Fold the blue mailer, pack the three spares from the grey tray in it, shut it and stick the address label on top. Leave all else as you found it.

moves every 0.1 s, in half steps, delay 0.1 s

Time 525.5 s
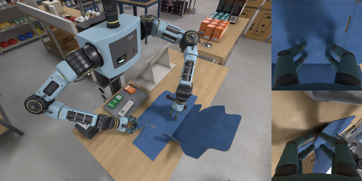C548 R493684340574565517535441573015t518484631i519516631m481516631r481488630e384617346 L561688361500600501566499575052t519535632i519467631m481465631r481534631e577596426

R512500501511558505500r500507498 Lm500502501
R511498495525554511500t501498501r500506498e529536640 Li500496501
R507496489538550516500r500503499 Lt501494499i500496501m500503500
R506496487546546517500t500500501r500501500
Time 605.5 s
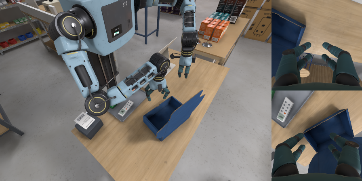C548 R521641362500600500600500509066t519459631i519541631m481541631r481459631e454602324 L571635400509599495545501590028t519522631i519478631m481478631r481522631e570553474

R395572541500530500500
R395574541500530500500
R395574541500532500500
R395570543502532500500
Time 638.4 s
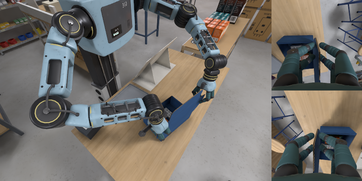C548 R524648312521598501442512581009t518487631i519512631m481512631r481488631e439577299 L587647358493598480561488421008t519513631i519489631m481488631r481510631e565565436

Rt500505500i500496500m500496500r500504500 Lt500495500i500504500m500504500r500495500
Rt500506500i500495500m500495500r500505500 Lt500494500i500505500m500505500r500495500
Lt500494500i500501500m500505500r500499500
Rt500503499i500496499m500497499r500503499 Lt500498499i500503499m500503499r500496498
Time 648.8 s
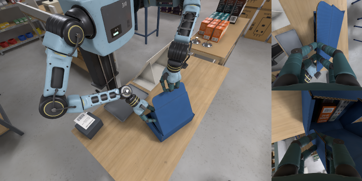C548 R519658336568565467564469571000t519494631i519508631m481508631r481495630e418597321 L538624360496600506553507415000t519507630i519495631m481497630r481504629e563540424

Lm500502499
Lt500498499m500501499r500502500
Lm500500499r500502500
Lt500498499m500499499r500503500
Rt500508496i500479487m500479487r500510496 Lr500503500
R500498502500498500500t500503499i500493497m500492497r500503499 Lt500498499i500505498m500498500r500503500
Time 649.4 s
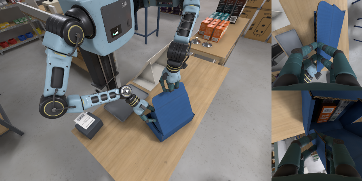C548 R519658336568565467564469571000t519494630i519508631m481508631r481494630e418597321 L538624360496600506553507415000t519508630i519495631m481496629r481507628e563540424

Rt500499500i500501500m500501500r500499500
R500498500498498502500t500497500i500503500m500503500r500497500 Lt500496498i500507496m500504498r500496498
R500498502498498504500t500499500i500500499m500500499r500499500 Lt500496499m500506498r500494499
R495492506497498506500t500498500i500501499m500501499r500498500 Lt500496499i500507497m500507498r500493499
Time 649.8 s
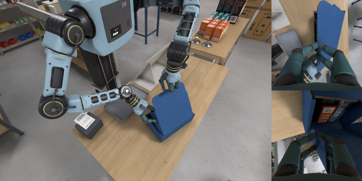C548 R519658336568566467563471572003t519491630i519510631m481511631r481492630e418597321 L538624360497600506553507415000t519507629i519498630m481495629r481508628e563540424

R491482513499498510500t500493501i500505500m500505500r500493501 Lt500496499m500508498r500493499
R478458532506496517500t500491500i500506500m500507500r500491501 Lt500496499i500507498
R465438544516496522500t500493500i500504500m500504500r500494501 Lt500496499i500509497m500504499
R451436527532494522500t500498500i500502500 Li500508497m500506498r500494498
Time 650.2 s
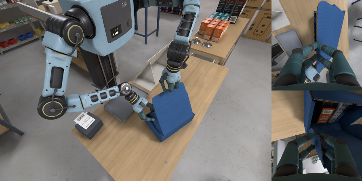C548 R516653340563572470564474572015t519483631i519515631m481516631r481485631e417595319 L538624360496600506553507415000t519505630i519498631m481498629r481505629e563540424

R441448491542492517500t500501500 Li500508496
R442470441549488509500
R454492404552486504500m500498500 Lm500507497r500493498
R486516386550486500500
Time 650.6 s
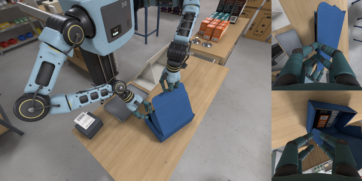C548 R507648335558581493562461568015t519484631i519515631m481517631r481485631e411577307 L538624360496600506553507415000t519505630i519497631m481497630r481505630e563540424

R523534382546486499500 Lt500496499
R551544383541488496500 L497508510i500509496m500509496r500493497
R567550385537490496500 L494514515
R579554388535490496500 L490520519500498500500
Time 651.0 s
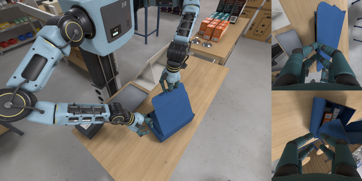C548 R512656317557580518558446561015t519484631i519515631m481515631r481485631e416570300 L538625361496600506553507415000t519505631i519498631m481497631r481505630e563540425

R588556397535490496500 L490522521
R598558430535488494500 L490522521m500509496
R608562472535488494500 L489524523
R613564514531490495500 L489524523
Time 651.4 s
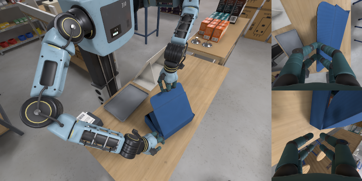C548 R527666304556574536553434553015t519484631i519515631m481515631r481485631e433584304 L536628364496600506553507416000t519506631i519497631m481497631r481505630e564541426

R614564545526492499500 L489524523e502502502
R600558561520494500500 L490524521
R583548568514494502500 L488524521
R553534564508496501500 L490518517
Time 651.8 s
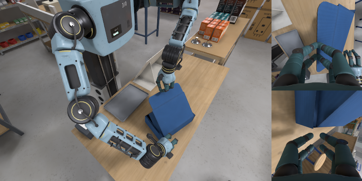C548 R543675311555568549550426546015t519484631i519515631m481515631r481485631e457594314 L534631367496600506553507416000t519506631i519498631m481497631r481505630e564542426

R526522555
R508512539
hold
hold
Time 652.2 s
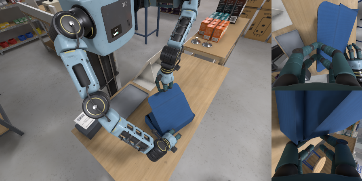C548 R547678317555567550549426545014t519484631i519514630m481515631r481485631e462595318 L533633368496600506553507416000t519506631i519498631m481497631r481506631e564542426

R499502510500500500500
Ri500502501
Lt500494497
L498502502
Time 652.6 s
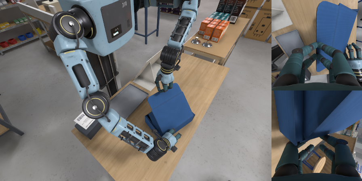C548 R547678318555567550549425545014t519484631i519514630m481515631r481485631e462596318 L534633368496600506553507416000t519508632i519496631m481495632r481507631e564542426

Ri500503502 L497512506
L495522510
L492532515494500497500t500495498i500508497m500509496r500493497
Ri500504502 L492538517487500493500t500496498i500505497m500505497r500495498
L492542517477500485500i500507497m500507497
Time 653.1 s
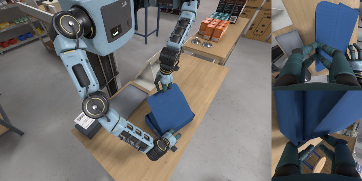C548 R547678317555567550549425545014t519484631i519514631m481515631r481485631e462596318 L533636370497600505553506416000t519507631i519495632m481495632r481507631e564544427

L492542515468500480500
L494542513462500476500
Ri500505501 L495540511459500473500t500498499
L495538508457500473500t500497499i500513495m500513495r500495498
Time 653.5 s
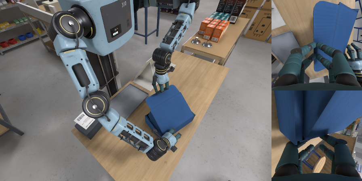C548 R547678317555567550549425545013t519484631i519513631m481515631r481485631e462595318 L531642373508599489553486416000t519505630i519491633m481491633r481505630e565544428

Ri500506501 L496536504455500473500t500496499i500515494m500515494r500494497
Ri500507502 L498532500454500475500t500499499i500511495m500511495r500497498
L498528498458500477500t500504500i500501497m500501497r500504500e500564516
R497500510i500507502 L501518492468500482500t500509501i500492499m500493499r500510501e502558520
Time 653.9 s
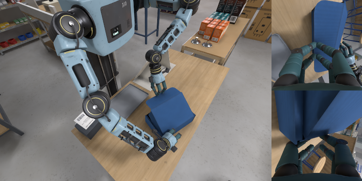C548 R547678317555567550550425545014t519484631i519515631m481515631r481485631e462596318 L531648373522592467549460422000t519506630i519494632m481493632r481505630e566552430

L503508488477500487500t500509501i500491499m500491499r500510501e500548518
L508502483483500490500i500491500m500492500e500532514
Ri500506502 L510498483487500493500i500494499m500494499
L510498483489500493500t500511500i500486499m500486499r500512500
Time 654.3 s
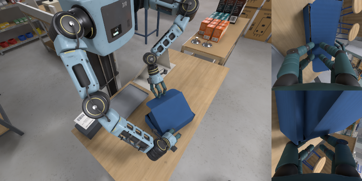C548 R547678318555567550550426545015t519484631i519516631m481515631r481485631e461596318 L532649371528585456545448428016t519515631i519483631m481483632r481515631e566558433

L510500485489500493500t500510500i500487499m500488499r500510500
L507502489489500493500i500489499m500489499
L505502490489500493500i500493499e499526512
L505502492489500495500e500530518
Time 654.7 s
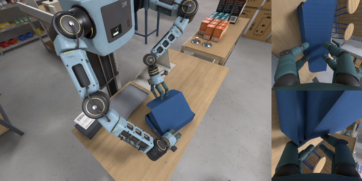C548 R547678318555567550549426545016t519484631i519516631m481515631r481485631e461596318 L533649368531582451543442431038t519525631i519470630m481470630r481524631e566560433

L505502494489500495500t500505500i500495500m500495500r500506500e500530520
L505502494487500493500t500510500i500490500m500491500r500510500
Ri500504501 L505502492489500493500m500491500
L507504493
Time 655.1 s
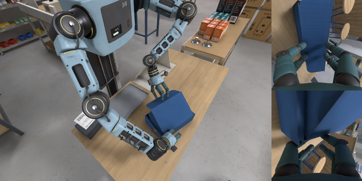C548 R547678318555567550550426545016t519484631i519517632m481515631r481485631e461596318 L534649367533578447541437434052t519531631i519463630m481463630r481530631e565563435

L507504491m500497500
L507504491500498500500i500500501m500500501
Ri500503501 L507504491502498502500i500502501m500502501r500501500
L507504491502500502500i500504501m500504501
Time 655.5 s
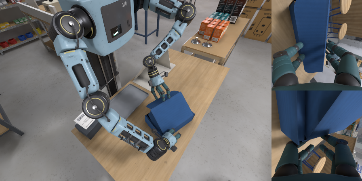C548 R547678318555567550550426545016t519484631i519517632m481515631r481485631e461596318 L535650366534577446541436435061t519535631i519457630m481458630r481534631e565564435

L507504489502500502500t500504500i500502501m500502501r500505500
L509506487508500505500i500502501
L510510485513500507500i500502501m500503500
Ri500503500 L514516481523500515500i500504501
